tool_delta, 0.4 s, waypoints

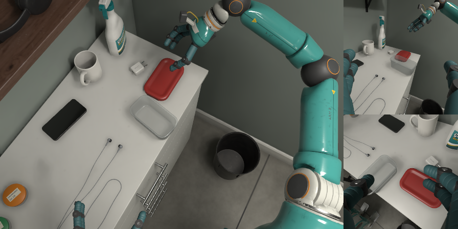R 13 737 509, -67 72 -18, -11 15 98, 73, tips 0 -49 146, 12 42 147, -12 42 147. L -130 712 58, 14 7 99, 99 -7 -14, 126, tips 0 75 145, 12 -74 147, -12 -74 147. Camera 962, 1 92 39, 100 -2 0

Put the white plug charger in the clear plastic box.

R483556581501501477483t500509500i500493499m500493499 L500500499500500500500
